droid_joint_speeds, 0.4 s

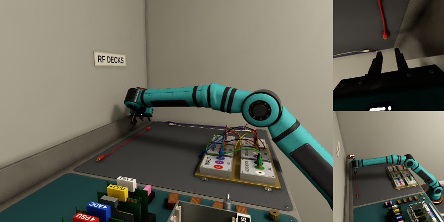R joints 8 39 56 -52 73 83, 1043 -310 68, 13 -78 -61, 99 17 -1, 32. Base. Camera 520 740 342, 35 -92 -19, -93 -35 -1

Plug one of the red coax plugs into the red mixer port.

[0.01, 0.02, 0.08, -0.05, -0.06, 0.10, 0.71, 0.000, 0.000, 0.000]
